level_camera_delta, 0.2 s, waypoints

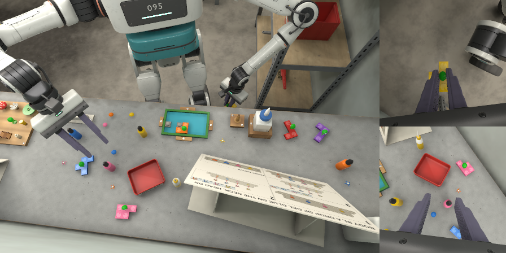R -319 633 220, 32 89 -33, -71 -1 -70, 50. L 128 1061 578, -11 99 3, -69 -10 71, 15. Base. Camera 1601, -6 92 40, 100 6 0

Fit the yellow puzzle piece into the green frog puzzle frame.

R469527492500482501500 L490448492498507495485 B500500500
